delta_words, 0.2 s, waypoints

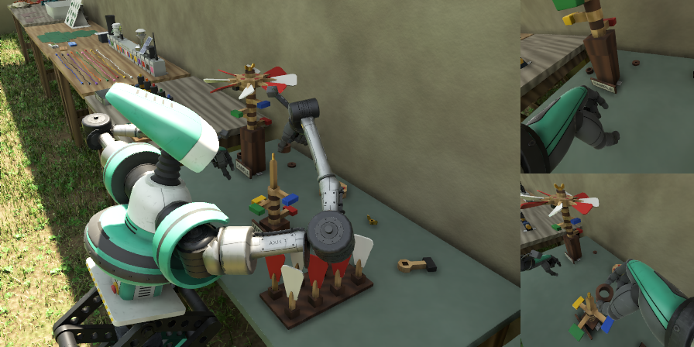R 57 556 1182, -42 87 26, 52 -1 85, 20, tips 15 22 124, 15 70 125, 7 45 63, -10 42 56, -22 42 51. L -134 793 1460, 40 91 -7, -14 -1 -99, 33, tips 15 -14 124, 15 -80 125, 6 -43 74, -10 -40 66, -22 -39 59. Base. Camera 1629, -1 48 88, 100 3 0

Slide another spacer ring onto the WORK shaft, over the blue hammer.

R left 17 down 3 away 11 tipaway 0 close 15t500512497i501489497m500499500r500500500l501499501 L right 0 open 1t500500500i500500500m500500500r500500500l500500500 B500500500
